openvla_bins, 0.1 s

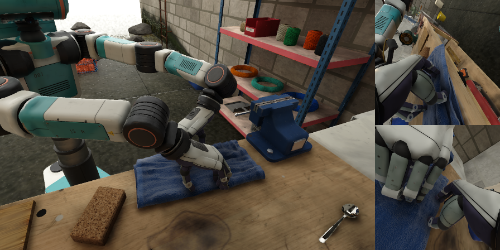R 42 137 472, 9 89 45, 95 -21 23, 50, tips 15 15 122, 21 80 123, 4 80 122, -13 81 119, -27 82 106. L 5 84 549, 8 96 26, 89 -18 42, 50, tips 15 -16 122, 21 -80 123, 4 -80 123, -12 -80 119, -28 -82 106. Camera 566, 2 -81 -58

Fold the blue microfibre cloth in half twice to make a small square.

128 128 129 128 128 128 134 128 131 128 128 128 128 128 128 128 128 126 128 128 126 128 128 128 129 128 128 128 138 128 128 128 128 128 128 128 128 128 128 128 128 128 128 128
